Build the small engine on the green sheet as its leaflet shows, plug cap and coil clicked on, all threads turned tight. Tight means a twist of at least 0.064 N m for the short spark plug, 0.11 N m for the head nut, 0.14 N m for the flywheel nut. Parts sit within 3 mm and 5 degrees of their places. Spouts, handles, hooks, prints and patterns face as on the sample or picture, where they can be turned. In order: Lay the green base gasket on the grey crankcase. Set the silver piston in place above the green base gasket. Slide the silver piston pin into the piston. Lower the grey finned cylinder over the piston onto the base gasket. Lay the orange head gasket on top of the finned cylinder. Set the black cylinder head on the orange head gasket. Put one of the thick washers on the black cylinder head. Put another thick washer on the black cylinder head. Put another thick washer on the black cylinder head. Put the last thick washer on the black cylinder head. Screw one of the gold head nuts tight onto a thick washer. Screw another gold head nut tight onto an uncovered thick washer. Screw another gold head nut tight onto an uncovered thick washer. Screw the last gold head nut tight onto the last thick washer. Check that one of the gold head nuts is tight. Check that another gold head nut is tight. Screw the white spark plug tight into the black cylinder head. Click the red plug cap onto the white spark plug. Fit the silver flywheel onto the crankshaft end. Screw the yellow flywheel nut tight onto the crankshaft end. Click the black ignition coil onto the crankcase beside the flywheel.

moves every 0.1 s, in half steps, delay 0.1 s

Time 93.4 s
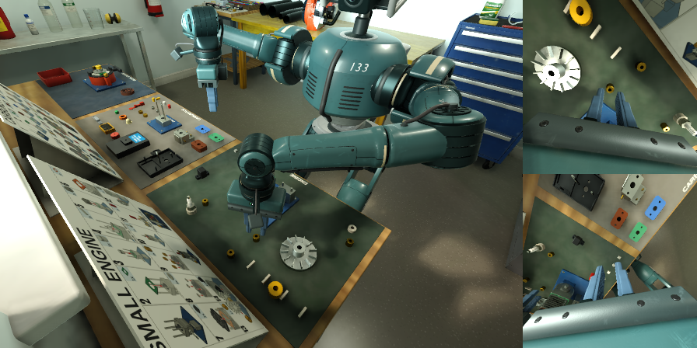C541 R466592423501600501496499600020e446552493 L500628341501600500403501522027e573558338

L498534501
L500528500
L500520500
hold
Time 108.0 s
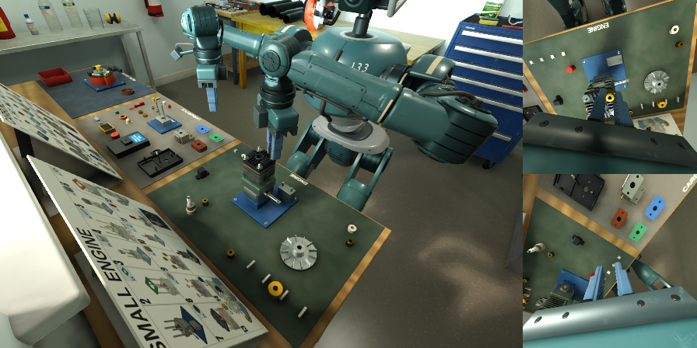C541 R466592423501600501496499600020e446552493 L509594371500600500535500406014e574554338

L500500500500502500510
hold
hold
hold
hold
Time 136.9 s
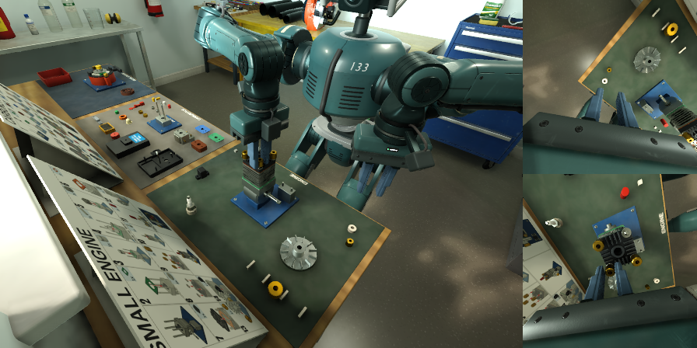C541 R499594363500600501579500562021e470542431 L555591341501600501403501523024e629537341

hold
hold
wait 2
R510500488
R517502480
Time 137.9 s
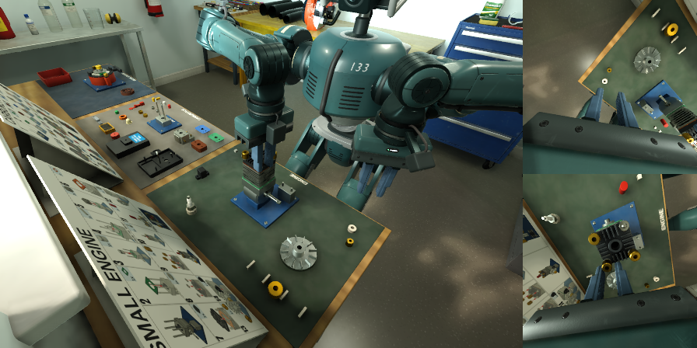C541 R500595363500600500579500562019e469542432 L555591341501600501403501523024e629537341

R479498513
R497498481
R524500459
R536502452
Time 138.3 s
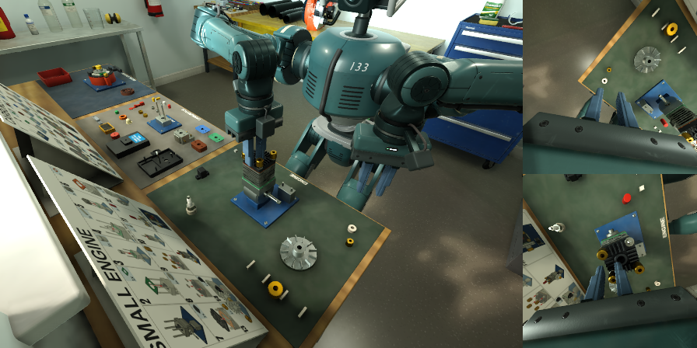C541 R497594365500600501579499562020e468542433 L555591341501600501403501523024e629537341

R526502476
R508500507
R483498538e472488534
R467500546e462490544
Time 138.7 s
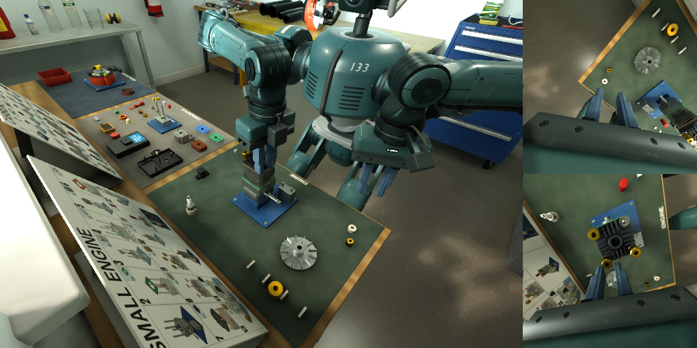C541 R502594361500600500579500562020e471542430 L555591341501600501403501523024e629537341

R469500531e472496530
R483500502
R509500469
R531500455
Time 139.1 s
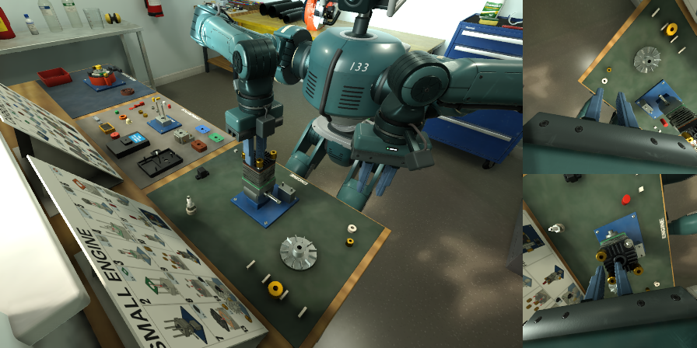C541 R497594366500600500579500562019e467541434 L555591341501600501403501523024e629537341

R534500460498502501500
R520500486
R497500521
R475500544
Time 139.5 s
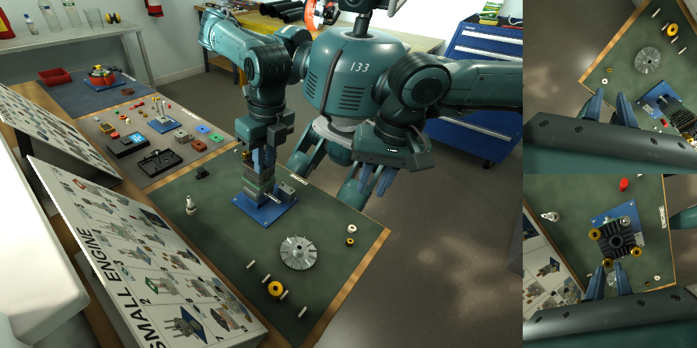C541 R502594360500600501579500561019e472542429 L555591341501600501403501523024e629537341

R464500540
R473500522
R495498487
R519500461
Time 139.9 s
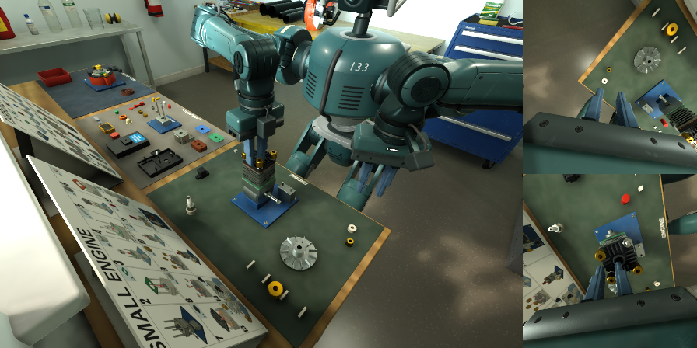C541 R497594366500600500579500561019e468542433 L555591341501600501403501523024e629537341

R534500456
R530500467
R512500501
R489500532
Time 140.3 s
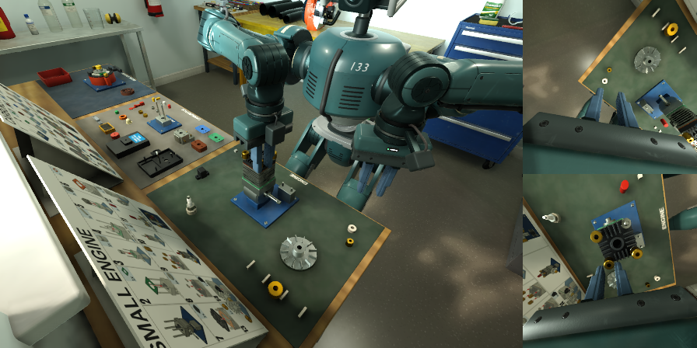C541 R502594359500600501579500561019e473542428 L555591341501600501403501523024e629537341

R470500542
R465500538
R482500509
R503500476
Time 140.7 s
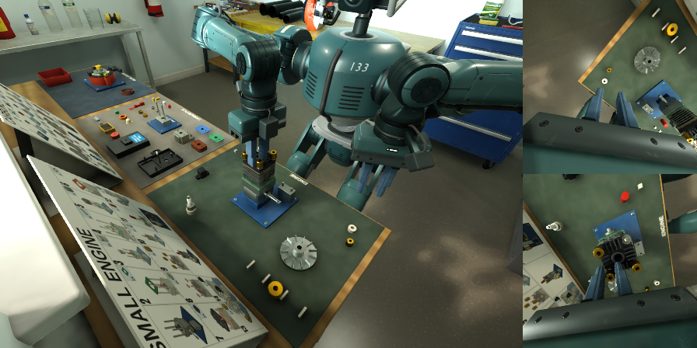C541 R497594366500600500579500561019e467542434 L555591341501600501403501523024e629537341

R528500457
R536500455
R521500480
R505500513e495490512
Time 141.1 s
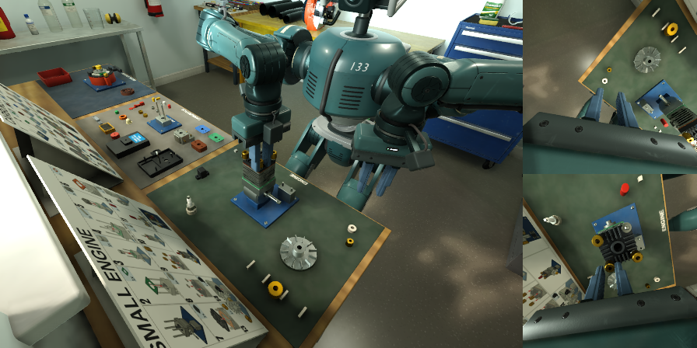C541 R501594360500600501579500562019e472543428 L555591341501600501403501523024e629537341

R480498539
R464500545
R472500528
R487500496
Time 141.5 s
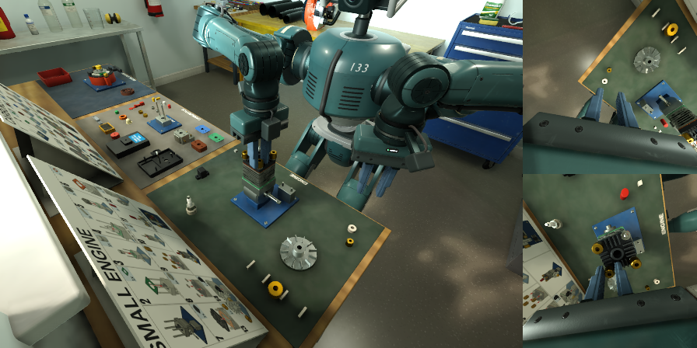C541 R498594365500600500579500561019e468541433 L555591341501600501403501523024e629537341

R513500464
R533500454
R531500464
R518500491
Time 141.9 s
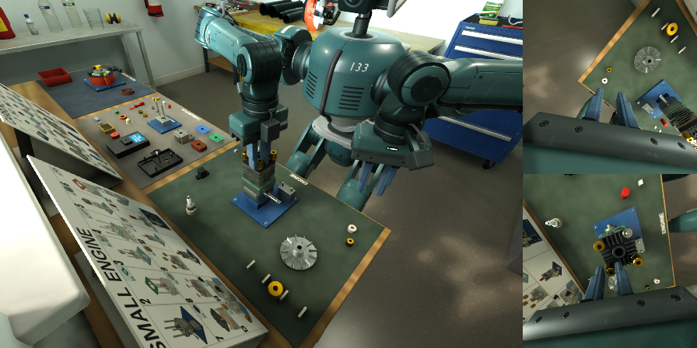C541 R501594360500600501579500562019e473542428 L555591341501600501403501523024e629537341

R495500525
R472500543
R466500540
R476498519
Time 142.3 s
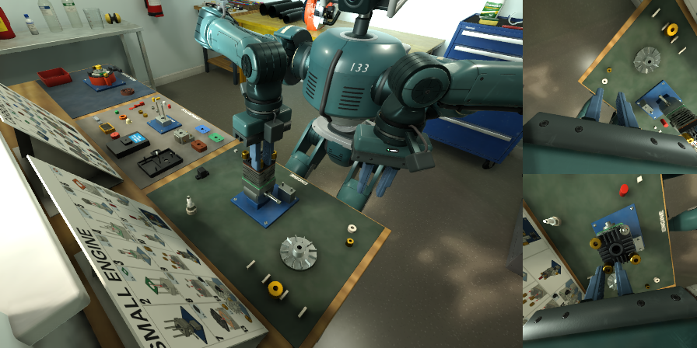C541 R499594364500600500579500561019e469542432 L555592340501600501403501523024e629537341

R498498483
R519500457
R536502455
R530502467
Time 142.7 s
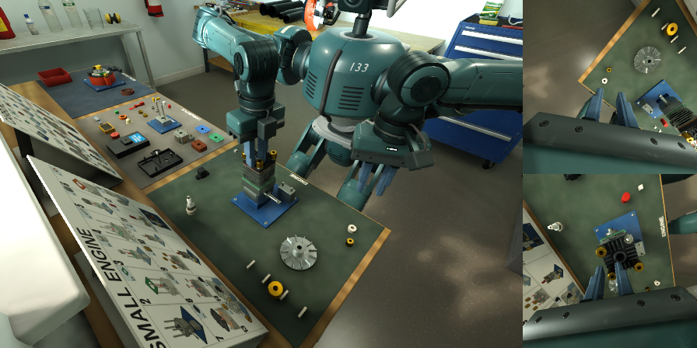C541 R499594362500600501579499562020e472542429 L555591341501600500403501523024e629537341

R510502502
R487500536
R472498539
R474500529
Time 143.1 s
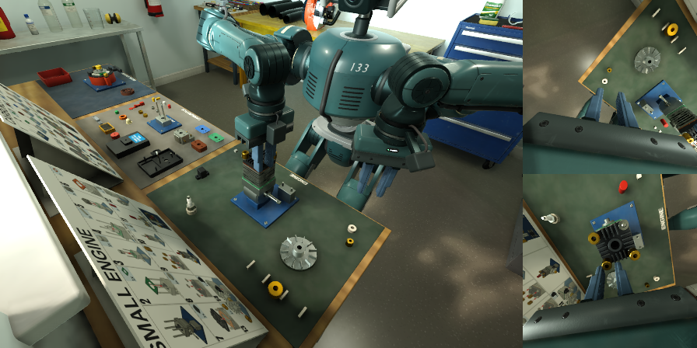C541 R500594363500600500579501562019e469542432 L555592340501600501403501523024e629537341

R491500505
R510500484
R513500482
hold
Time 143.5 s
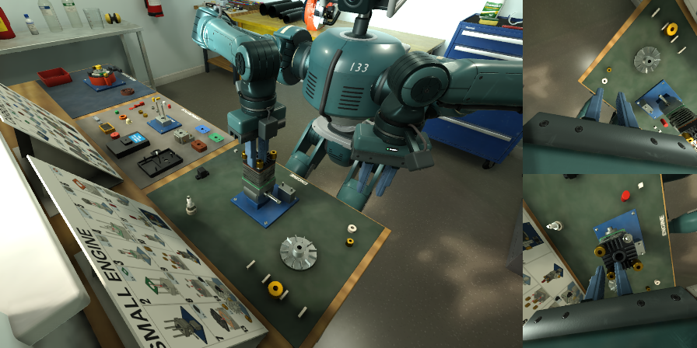C541 R499594363500600500579500561019e470542431 L555591341501600501403501523024e629537341

R500500500
hold
R502500499500500500481
hold
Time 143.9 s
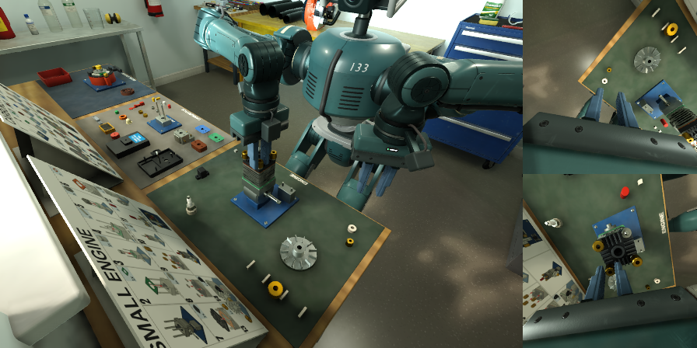C541 R499594363500600500579500561018e470542431 L555591341501600501403501523024e629537341

R499502498500504500500
R499502498500522500500e504490500
R499502498500548500500
R499502498500580500500
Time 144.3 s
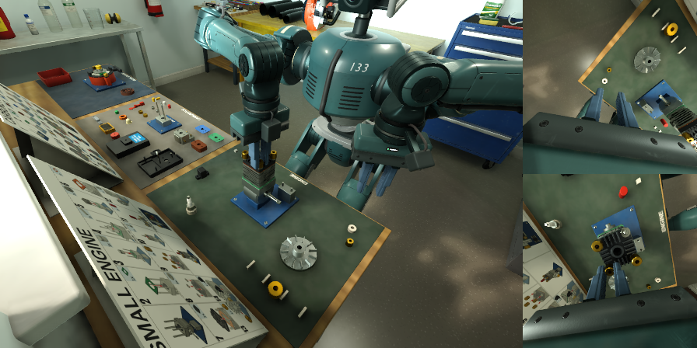C541 R500594363500600501585500553015e471541431 L555591341501600501403501523024e629537341

R500502500500602500500
R500502500500614500500
R500502500500616500500
R500500500502616499500
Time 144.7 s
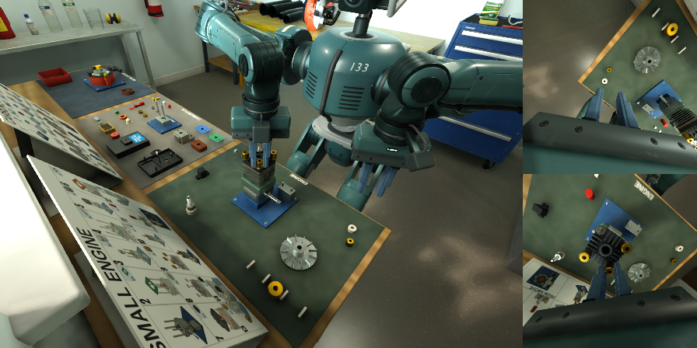C541 R499594363500600500599500484015e472537432 L555591341501600501403501523024e629537341

R500500500502616499500e515474504
R500500500500618500500
R502500499501618502500
R502500499500616500500
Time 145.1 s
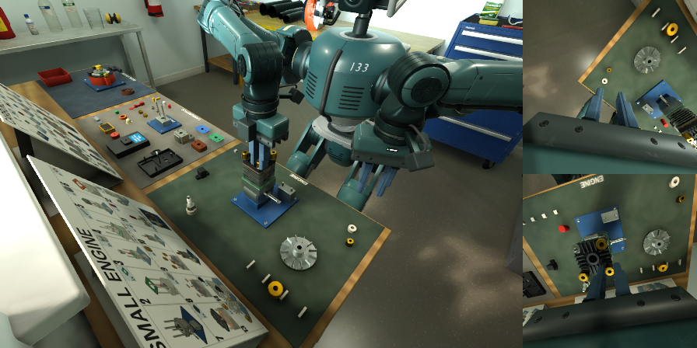C541 R499594363500600501556500417015e475532433 L555591341501600501403501523024e629537341

R502500499500614500500
R502500499500594500500
R501500497500570500500
R499500498500540500500
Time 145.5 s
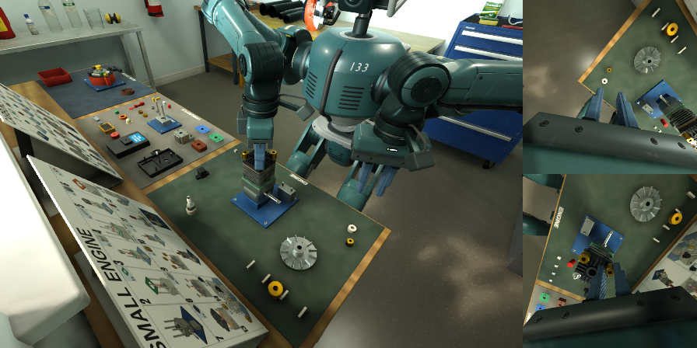C541 R500594363500600501487501401015e478529433 L555591341501600501403501523024e629537341

hold
hold
hold
R499500498500500500510
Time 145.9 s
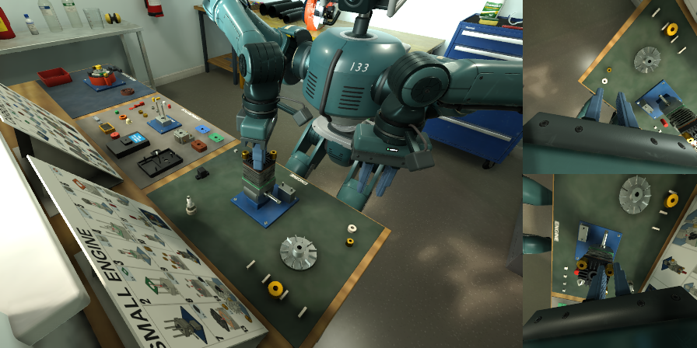C541 R499594363500600501476501403015e478528433 L555591341501600501403501523024e629537341

hold
R500500500
hold
hold
hold
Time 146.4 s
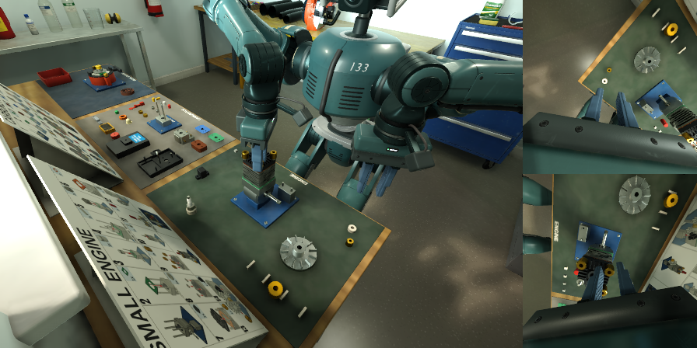C541 R499594363500600501476501403025e478528433 L555591341501600501403501523024e629537341

R500484500 L502512499500500500503
R499466503 L503530496
R495452512500498500500 L504558494
R483450529500494500500 L504580494
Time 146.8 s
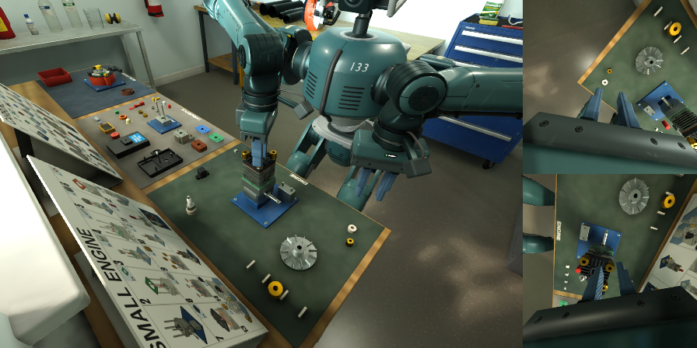C541 R499588364500600501476501403025e478526435 L555597340501600501403501523027e630540339

R465460558500486500500 L503598496
R449476586500478500500e449476586 L503602496499500503500
R439492605500470500500 L501592497e499544485
R436504613500468500500 L501574497498498501500
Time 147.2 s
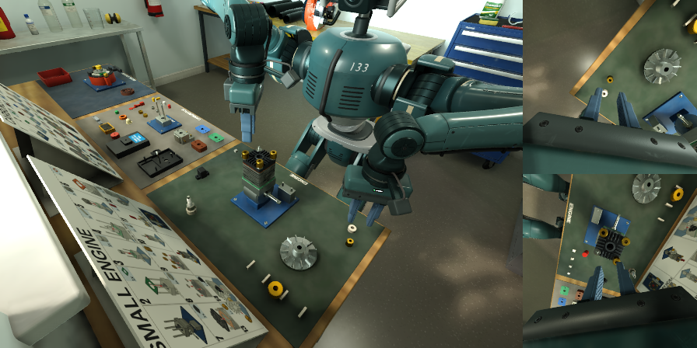C541 R490583380500600500491500400025e469522451 L556618339500600501403500523027e629548336

R436514613502466499500 L499550498
R435520616502466499500 L500530500
R435526616503466501500 L500514500
R437528610501468502500e462538616
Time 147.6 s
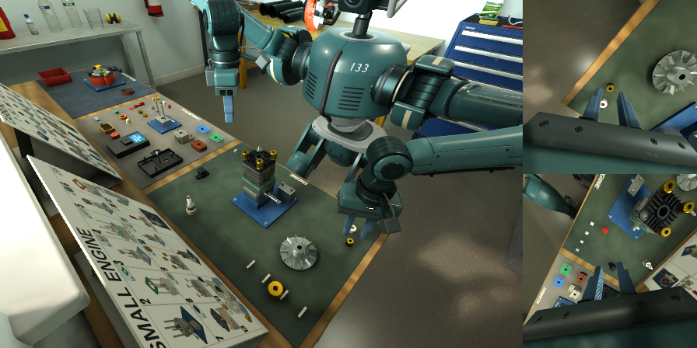C541 R477587404501600500515500401025e456528475 L556625339500600500403500522027e628551335

R444526598500474500500
R453524584502480499500
R466518557
R480510535501496502500
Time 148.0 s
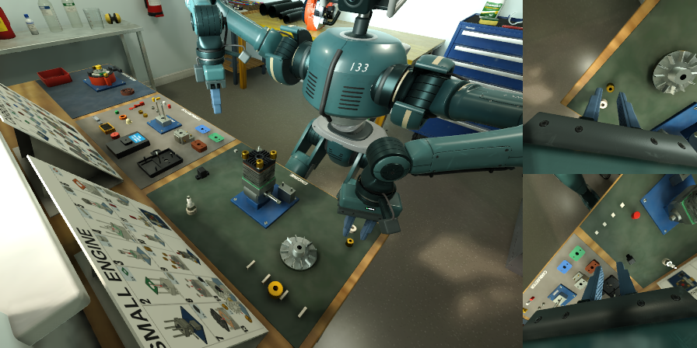C541 R468591421502600500529500404025e452536494 L556625339500600500403500522027e628551335

R490504516
hold
hold
hold
L500512500
